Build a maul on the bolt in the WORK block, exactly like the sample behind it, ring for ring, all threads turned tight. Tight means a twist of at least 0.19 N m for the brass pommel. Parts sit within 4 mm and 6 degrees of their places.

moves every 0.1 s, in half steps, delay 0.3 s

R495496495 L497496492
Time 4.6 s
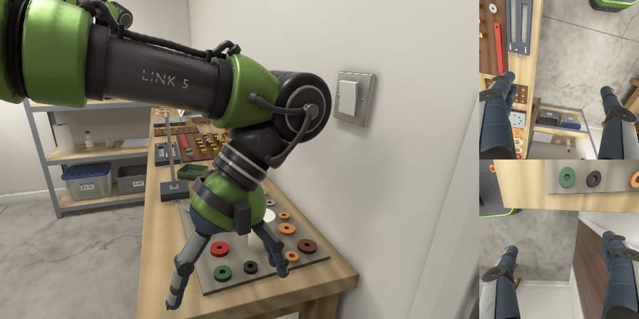C521 R496567319500600500591500540127t500425646i512574647m488574647e438481293 L373520520500600500409500460126t500575645i512426647m488426647e355446448

hold
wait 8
R496498501503492496500
R497502510505482495500
R495504520507472491500
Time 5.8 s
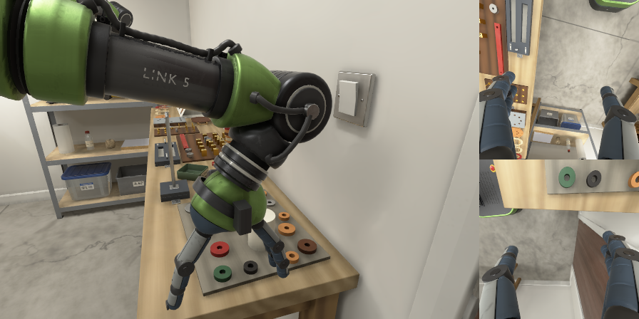C521 R497567319500600500591500540127t500425646i512574647m488574647e438480294 L373520520500600500409500460126t500575645i512426647m488426647e355447448

R498504528510464489500 L495496491
R496504530510458489500 Le502494498
R498502530510456489500
R494500529510454489500
R494496529510454489500
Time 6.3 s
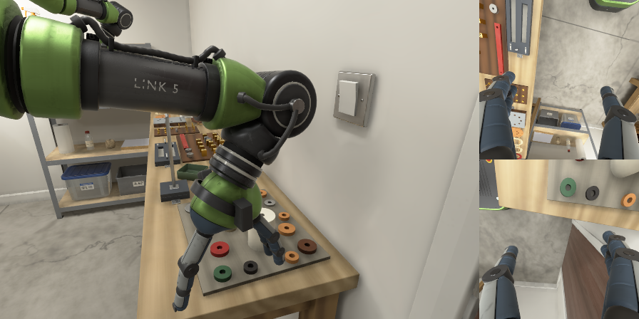C521 R497568324505600506581493558127t500425646i512574647m488574647e433487295 L373520520500600500409500460126t500575645i512426647m488426647e355447448

R490492529510456489500
R488490529508456489500
R486488528506456489500
R484486526506454489500
R482482526505454491500
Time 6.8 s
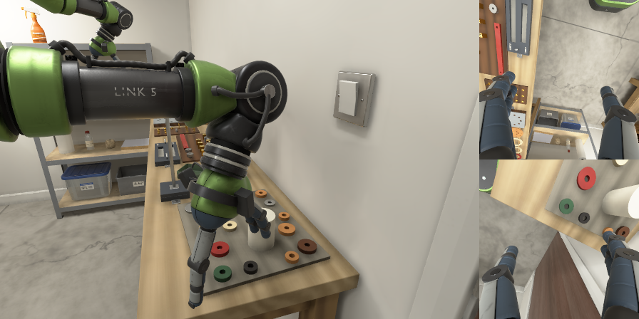C521 R496568331509598515556483581127t500425646i512574647m488574647e425495296 L373520520500600500409500460126t500575645i512426647m488426647e355447448

R481480524505454491500
R478476525503454490500
R475474523501454490500
R471470520501456490500
R469468520501456490500
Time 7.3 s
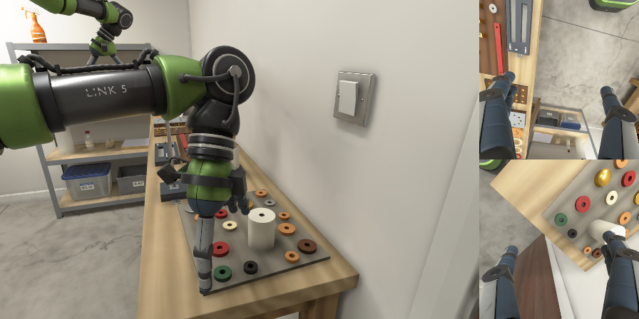C521 R492563338510597522520476595127t500425646i512574647m488574647e417503296 L373520520500600500409500460126t500575645i512426647m488426647e355447448

R467466520501454490500
R465464519499454490500
R463462517497454490500
R461460517497454490500
R460458515497454490500
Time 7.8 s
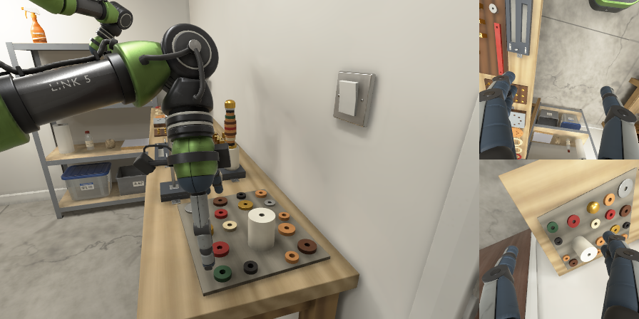C521 R486556343509596526485476596127t500425646i512574647m488574647e409509295 L373520520500600500409500460126t500575645i512426647m488426647e355447448

R458456514495456489500
R456454512496456487500
R454454512496456487500
R454452512496456487500
R452452512493456489500
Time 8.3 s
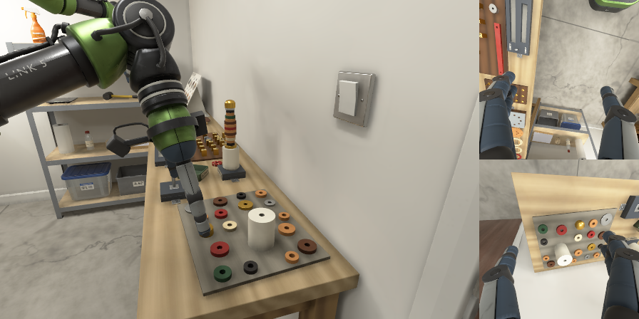C521 R478548347508596526455481587127t500425646i512574647m488574647e401514293 L373520520500600500409500460126t500575645i512426647m488426647e355447448

R452452512494456487500
R452452510494456487500
R450452509494456487500
R451452507492456487500
R457458506494462487500
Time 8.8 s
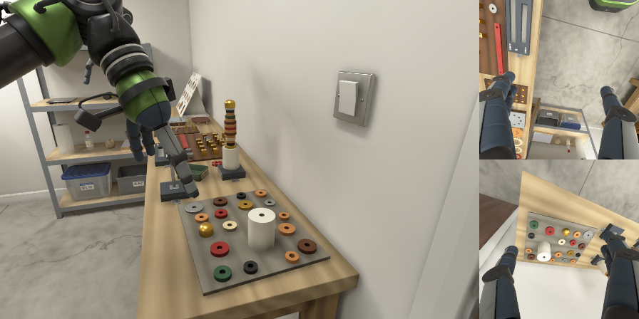C521 R467537350509597524425491565127t500425646i512574647m488574647e393517292 L373520520500600500409500460126t500575645i512426647m488426647e355447448

R467468504495470489500
R480480499
R490490499
R496496497500498500500
hold
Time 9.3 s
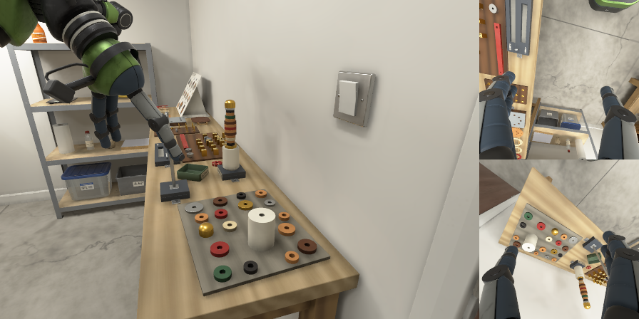C521 R460530352512597523412500547127t500425646i512574647m488574647e388520290 L373520520500600500409500460126t500575645i512426647m488426647e355447448

hold
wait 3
R497498494
hold
hold
hold
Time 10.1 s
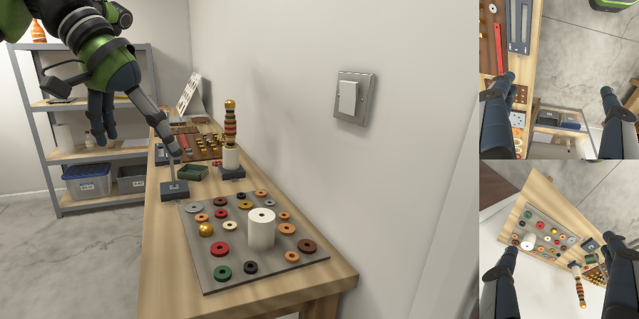C521 R459529351511597523411500546127t500425646i512574647m488574647e388520290 L373520520500600500409500460126t500575645i512426647m488426647e355447448

hold
B502502500
B509506500
B519513500
B529519500
B537524499
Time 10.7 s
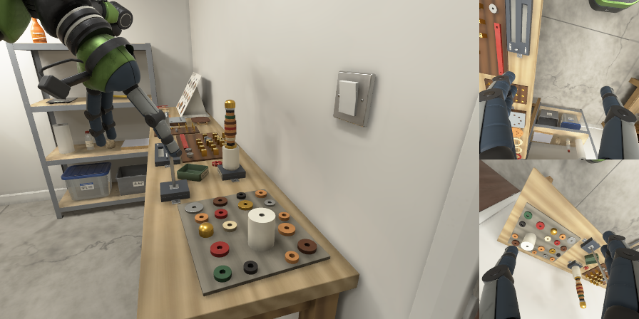C521 R459529352511597523411500546127t500425646i512574647m488574647e389520292 L373519520500600500409500460126t500575645i512426647m488426647e356448450

B543528499
B546531499
B547531499
B545530499
B540527500
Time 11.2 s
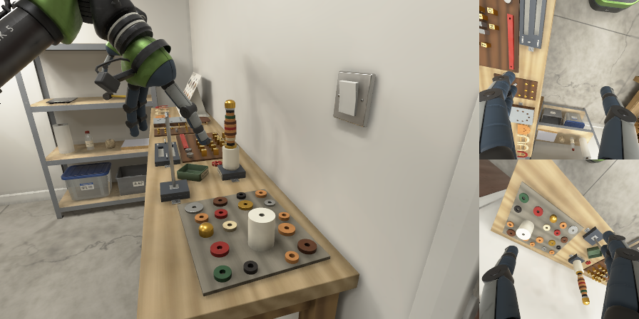C521 R474530374511597523411499546127t500425646i512574647m488574647e402520313 L388520542500600500408500460126t500575645i512426647m488426647e370448470

B534523500
B527518500
B518512500
B508505500
hold
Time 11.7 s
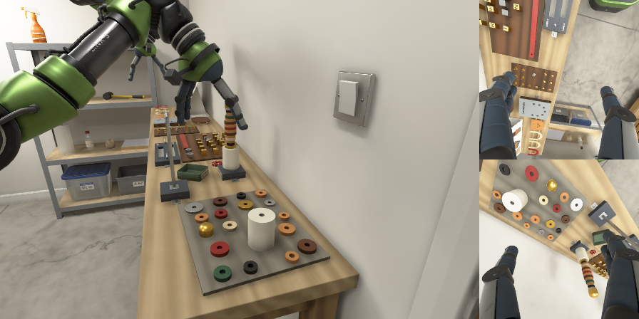C521 R486530394511597522411500546127t500425646i512574647m488574647e415520333 L401520563500600499408499460126t500575645i512426647m488426647e383447492

hold
hold
hold
hold
hold
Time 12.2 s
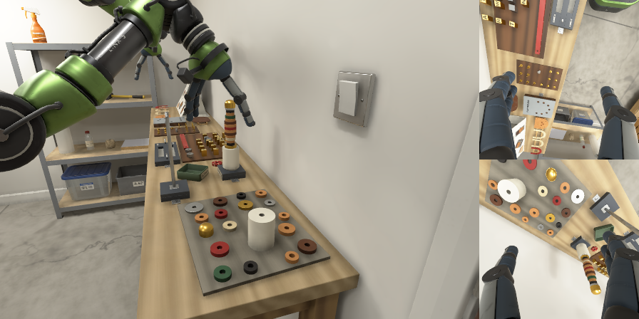C521 R488529395512597523411500546127t500425646i512574647m488574647e417520335 L402519564500600500408500460126t500575645i512426647m488426647e385447494

hold
hold
hold
hold
hold
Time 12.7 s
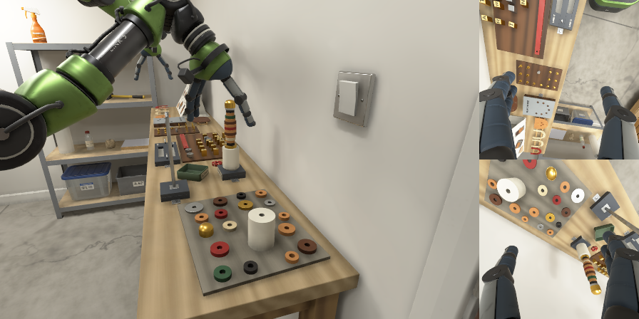C521 R489530397511597523411500546127t500425646i512574647m488574647e417520336 L403520565500600500408500460126t500575645i512426647m488426647e385447494

hold
R496508499500496500500t500506500i500494500m500494500
R492518499502490500500t500512500i500488500m500488500
R484538500504480501500
R479554503506470499500t500511499i500490499m500490499
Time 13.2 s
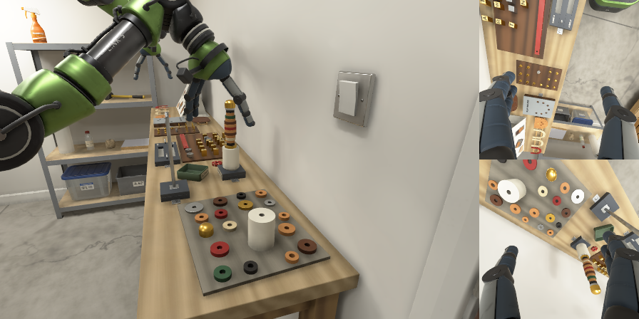C521 R488529396511597523411500546127t500425646i512574647m488574647e417520335 L403520565500600500408500460126t500575645i512426647m488426647e385447494

R473570504506462499500t500511500i500489500m500489500
R471580506506458499500t500511500i500489500m500489500
R469584508508456501500t500512500i500488500m500488500
R469586508508456501500t500511499i500489499m500489499
R469586508508456499500t500511494i500489494m500488494
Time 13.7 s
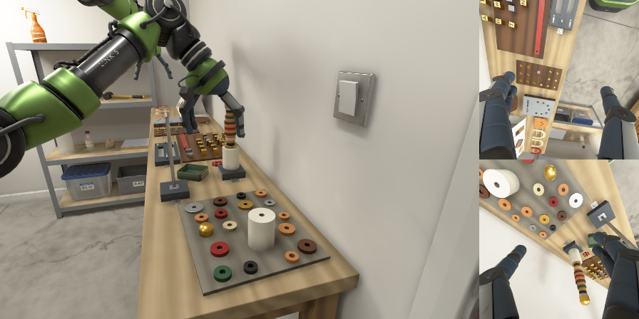C521 R485540398507596527404499528097t500443646i512556647m488556647e411524328 L403520565500600500408500460126t500575645i512426647m488426647e385447494

R469586508508456499500t500512489i500488489m500488489
R469586508508456499500t500511488i500490490m500490490
R469584508508456499500t500508499i500495500m500495500
R469584508508456499500t500502497i500499497m500499497
R469582508508458501500t500504499i500497499m500497499
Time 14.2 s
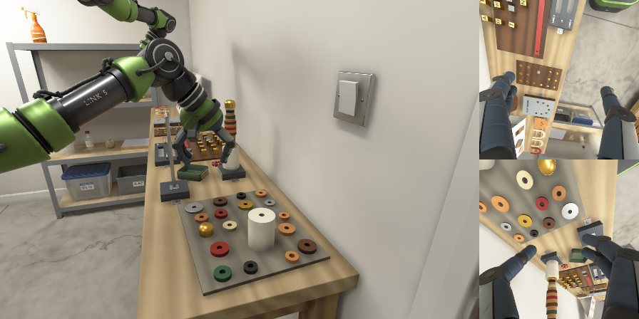C521 R478559400496595532400498495061t500460639i512538640m488537640e404526319 L403520565500600500408500460126t500575645i512426647m488426647e385448494

R466576510506470501500t500514493i500489495m500489495
R468566510504482501500t500500496i500500496m500500496
R475548507t500502499i500499499m500499499
R486532502t500494498i500503496m500504496
R494516497t500496498i500502497m500502497
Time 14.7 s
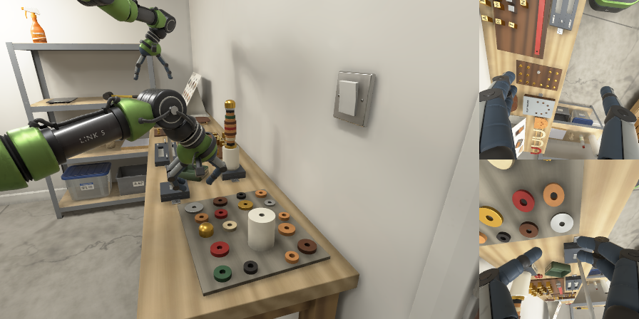C521 R470578403486593534406498465039t500473632i512529635m488529635e401527316 L403520565500600500408500460126t500575645i512426647m488426647e385448494

Rt500497498
hold
hold
R500498498
hold
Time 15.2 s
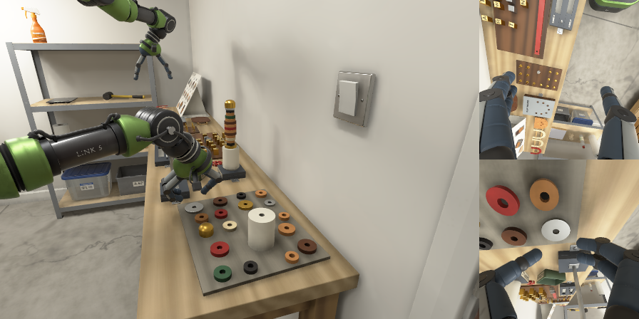C521 R468583404485593534407498464049t500467630i512532631m488532631e400527315 L403520565500600500408500460126t500575645i512426647m488426647e385448494

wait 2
R498506498
R498514498
R499526496
R499534496
R499534496
R500526498
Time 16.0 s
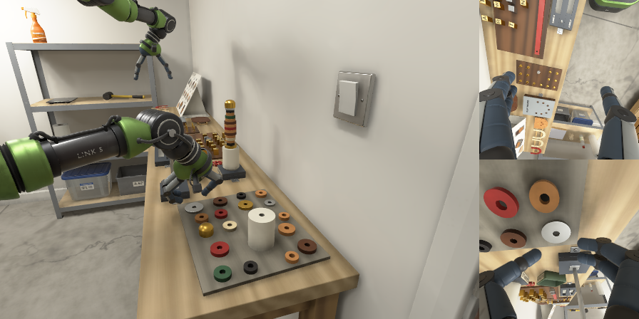C521 R469586404485593534407498464049t500467630i512533631m488532631e400527316 L403520565500600500408500460126t500575645i512426647m488426647e385448494

hold
hold
hold
hold
R499500496
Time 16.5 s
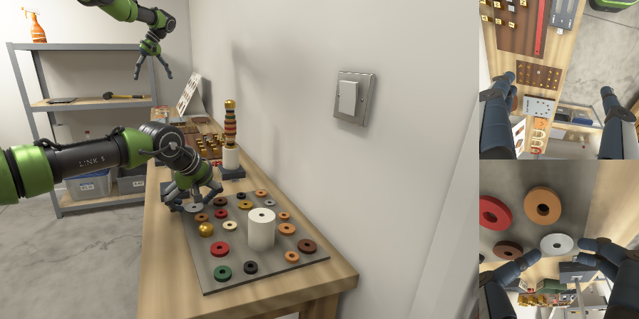C521 R469590404485593534407498464049t500467630i512533631m488532631e401527316 L403520565500600500408500460126t500575645i512426647m488426647e385448494

R499504496
R498508498
R498508498
R498498498i500500501
hold
Ri500500502
hold
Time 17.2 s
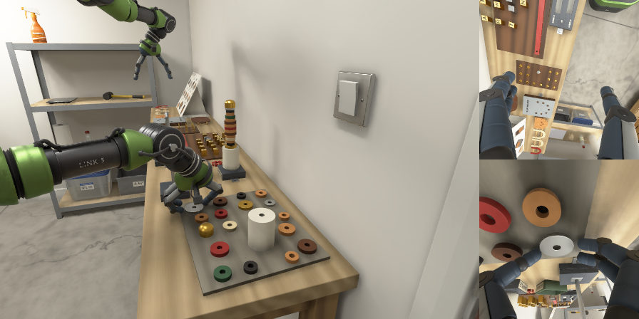C521 R469591403485593534407498464049t500467630i512532630m488532631e401527316 L403520565500600500408500460126t500575645i512426647m488426647e385448494

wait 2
Rt500504500i500496500m500496500
Rt500512500i500488500m500488500
hold
Rt500506499i500494499m500495499
Rt500501499i500498499m500498500
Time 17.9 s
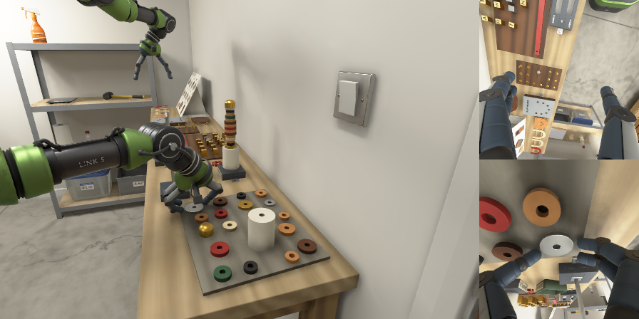C521 R469591403485593534407498464046t500468630i512531631m488531631e400527316 L403520565500600500408500460126t500575645i512426647m488426647e385448494

Rt500506496i500495497m500498498
Rt500511494i500491496m500494497
Rt500515492i500488495m500491496
R498498498t500514493m500493497
R498488498t500513494m500496499
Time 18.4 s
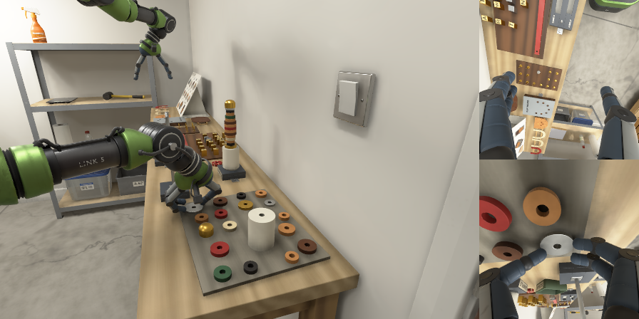C521 R469591404485593534407498464033t500474630i512527631m488522630e400527316 L403520565500600500408500460126t500575645i512426647m488426647e385448494

R498474498i500486496
R496446501i500484495
R493418505t500509497i500484494m500500501
R488394511t500504499i500486495m500503502
R484382516i500487495
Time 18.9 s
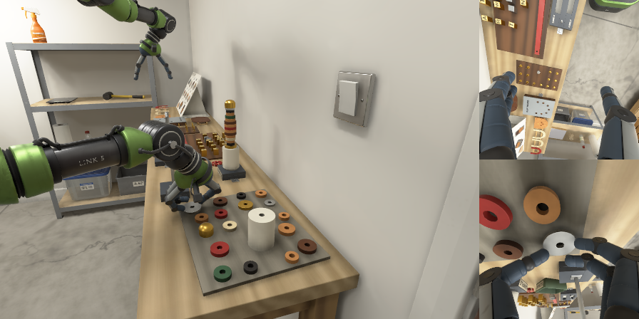C521 R468587404485593534407498464027t500479628i512529632m488514627e400527316 L403520565500600500408500460126t500575645i512426647m488426647e385448494

R481374520502502500500t500505498i500487494m500502501
R481374522t500508497i500487494
R481374522500502500500t500509496i500486494m500498499
R481374522500502500500t500511495
R481374522t500512494i500484493m500497498
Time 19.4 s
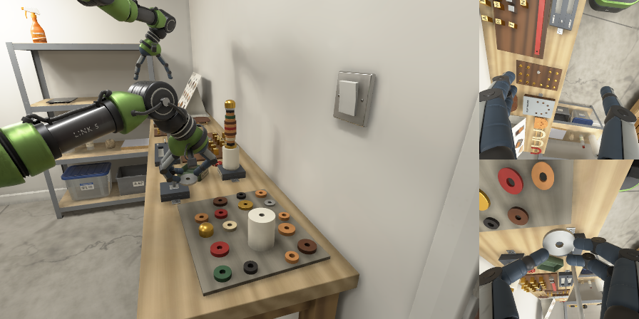C521 R465562407486593535406499465029t500477629i512527632m488517629e401527317 L403520565500600500408500460126t500575645i512426647m488426647e385448494

R481374522500502500500
R478376525t500513494i500483493m500497499
R473382533500502500500m500498500
R461400547
R449424562
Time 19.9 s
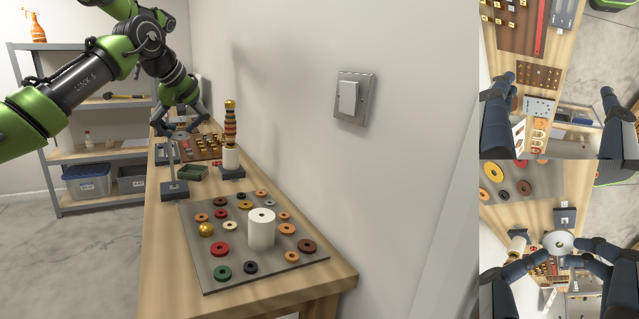C521 R462538412487593535406499467027t500477629i512528632m488514627e406525326 L403520565500600500408500460126t500575645i512426647m488426647e385448494

R447456565t500511494i500483492
R452480558t500510495i500484492m500501500
R469498536i500485493
R484506516502500500500t500509496i500484493m500502501
hold
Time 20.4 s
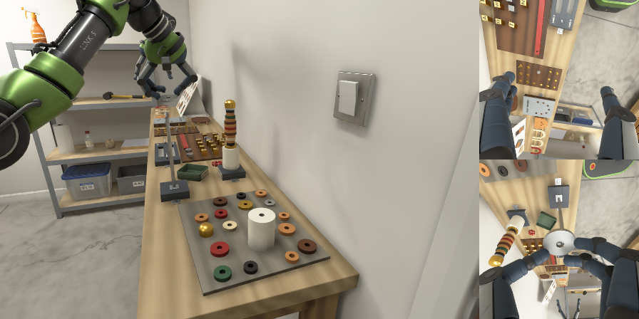C521 R453521424487593535405499467026t500478629i512528633m488512627e409520339 L403520565500600500408500460126t500575645i512426647m488426647e385448494

Ri500483492
hold
hold
R498500498
hold
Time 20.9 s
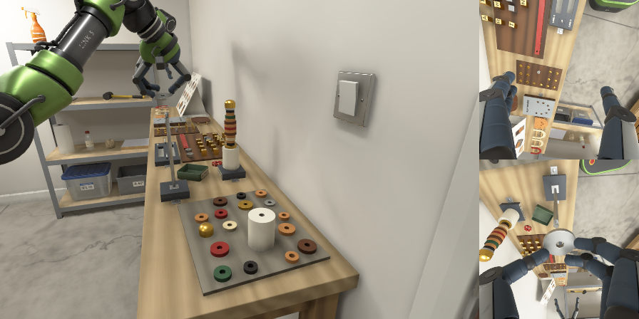C521 R450521428487593536405499468027t500478630i512528633m488514628e408520340 L403520565500600500408500460126t500575645i512426647m488426647e385448494

hold
hold
R501506496
R503516496
R503528496
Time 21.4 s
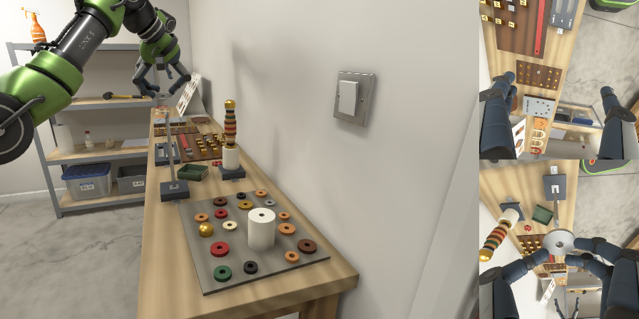C521 R450522428487593536405499467027t500478630i512528632m488514628e408520340 L403520565500600500408500460126t500575645i512426647m488426647e385448494

R502536498
R502536498
R503530496
R503516496
R501508496
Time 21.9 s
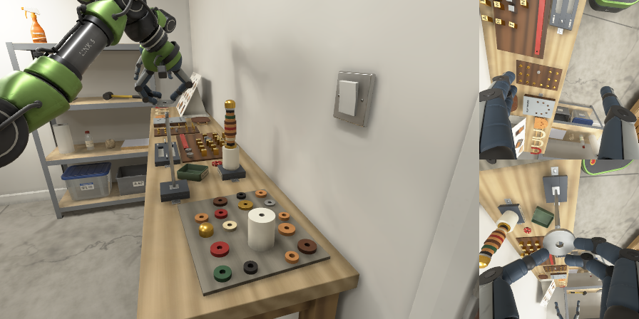C521 R451528428487593535405499467027t500478630i512528632m488514628e407522337 L403520565500600500408500460126t500575645i512426647m488426647e385448494

hold
hold
hold
hold
R498502498
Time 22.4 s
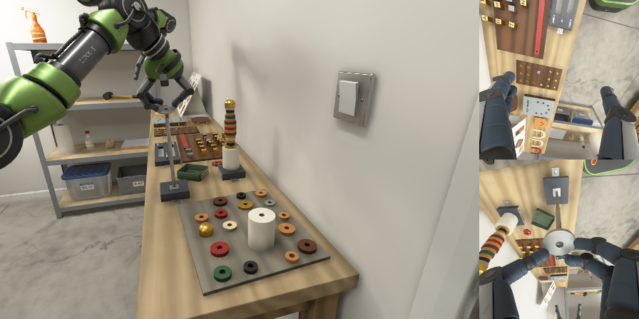C521 R451530428487593536405499467027t500478630i512528632m488514628e407522336 L403520565500600500408500460126t500575645i512426647m488426647e385448494

R498506498
R498510498
R498510498
R498508498
hold
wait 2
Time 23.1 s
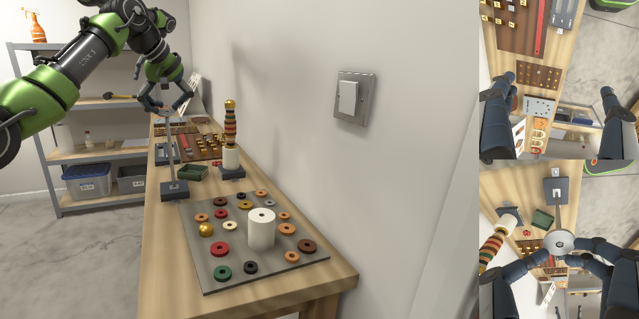C521 R451532428487593536405499468027t500478630i512528632m488514628e406522335 L403520565500600500408500460126t500575645i512426647m488426647e385448494

R499510496
R499524496502500500500
R499552496504500501500
R500576498506500501500
R501598496t500509496i500483491m500499499
R500608498504500501500
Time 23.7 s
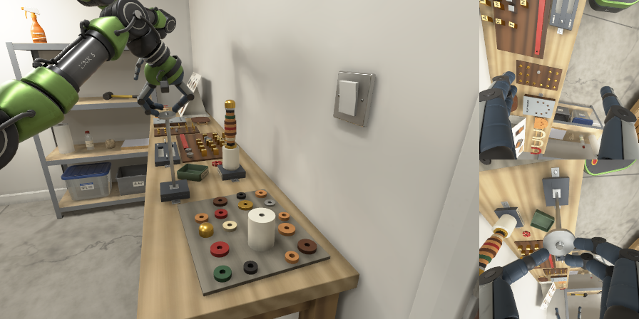C521 R451537429487592536405500467027t500478630i512528632m488514628e405523333 L403520565500600500408500460126t500575645i512426647m488426647e385448494

R499614496
R498616498
R498618498t500511495
R498616498
R499608496t500512494i500483492
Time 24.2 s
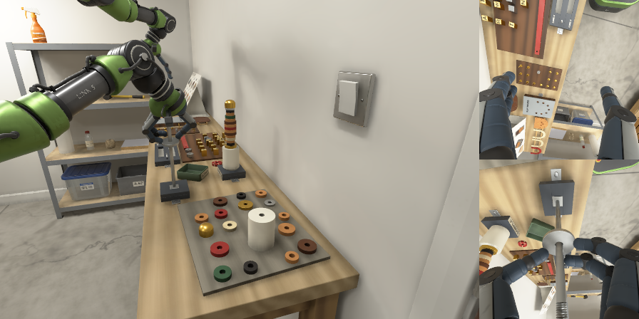C521 R451560429486591538406499467027t500477630i512527631m488513627e402525326 L403520565500600500408500460126t500575645i512426647m488426647e385448494

R499594496
R501572496
R501548496
R500524498
hold
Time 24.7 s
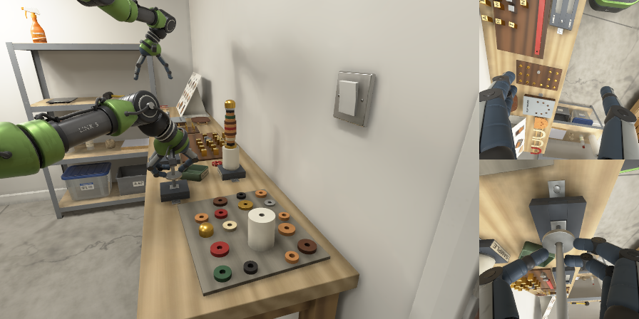C521 R451583429486591538406499467027t500477630i512527631m488513627e401526325 L403520565500600500408500460126t500575645i512426647m488426647e385448494

hold
hold
hold
R500498498
hold
hold
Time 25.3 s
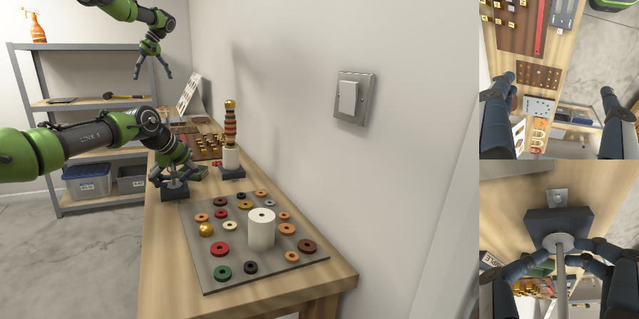C521 R451586429487591538405500467027t500477630i512528631m488513627e401525325 L403520565500600500408500460126t500575645i512426647m488426647e385448494

hold
R500500498t500507497i500489496
Rt500501500i500498500
R500502498t500499500i500501500m500501500
Rt500497500i500503500m500503500
Rt500495500i500504500m500505500
Rt500492500i500507504m500510501
R499498496t500486507i500516516m500520510
Rt500485513i500518515m500523517
Ri500518514m500518515
Rt500493508i500519509m500508508
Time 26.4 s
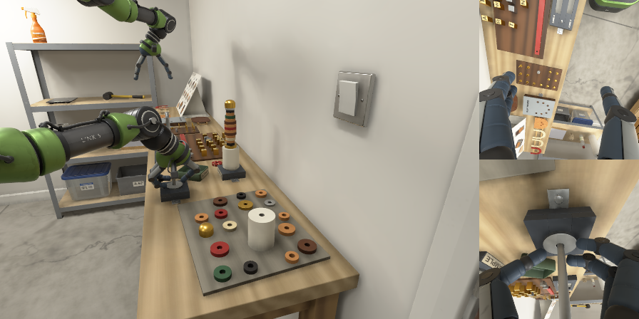C521 R452586429487591539405500467042t500469631i512533634m488523629e402525325 L403520565500600500408500460126t500575645i512426647m488426647e385448494

Ri500521506m500504503
Ri500525505
R490522497500502500500i500526503
Ri500527502
R489520492i500526500
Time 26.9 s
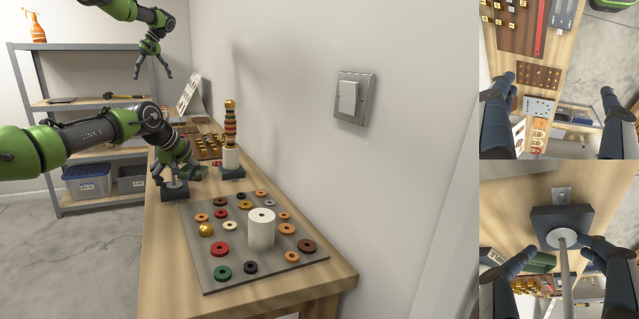C521 R453583429486591538406499467066t500456644i512537646m488542645e402525326 L403519564500600500408500460126t500575645i512426647m488426647e385448493

R489510488i500526499
R494490481i500524498
R506442473i500494498
R514416454i500482499
R520402438i500480498
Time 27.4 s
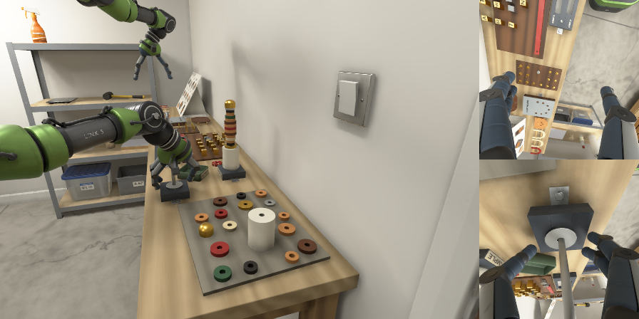C521 R452585428485591537405498467079t500456644i512561648m488542645e402526325 L403520565500600500408500460126t500575645i512426647m488426647e385448494

R532402428i500488498
R551418420500502500500i500494499
R570442415500506500500
R584468413500510500500
R593486412500512500500
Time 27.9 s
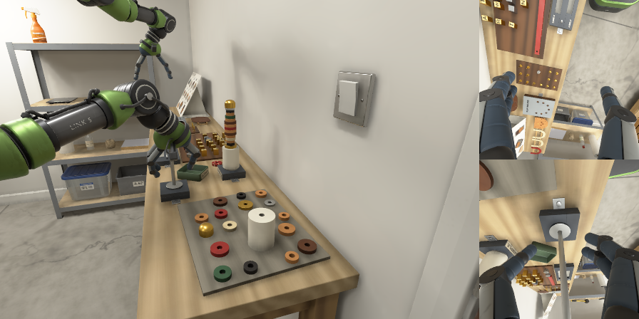C521 R458565416487591539405499468070t500456644i512544645m488542645e399527318 L403519565500600500408500460126t500575645i512426647m488426647e385448494

R597496412500512500500
R599498412500510498500
R601500413500510498500
R601500413500512498500
R601500413500512498500
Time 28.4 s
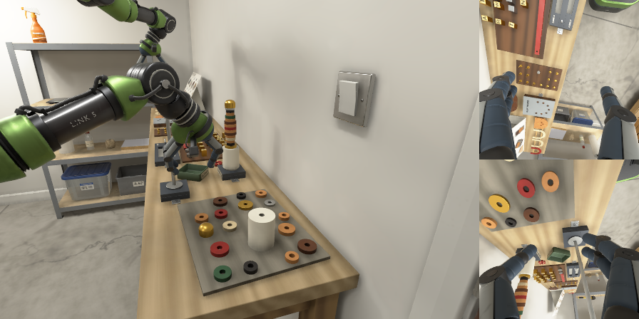C521 R478561397489591540403499476070t500456644i512543645m488542645e401527315 L403520565500600500408500460126t500575645i512426647m488426647e385448494

R600500415498512498500
R598502414498512498500
R592506420500510498500
R574520433500508500500
R551530452
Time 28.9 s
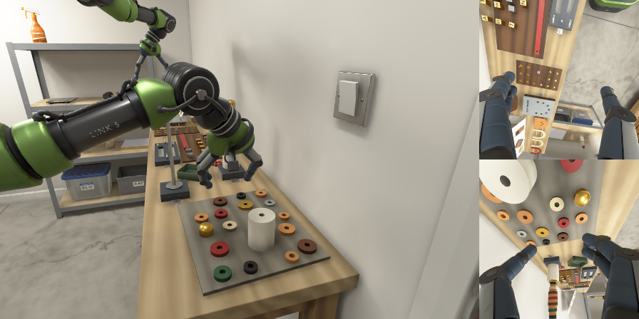C521 R500561379493591541401500484070t500456644i512543645m488542645e409526315 L403520565500600500408500460126t500575645i512426647m488426647e385448494

R528530473
R510522487
hold
R498504498
hold
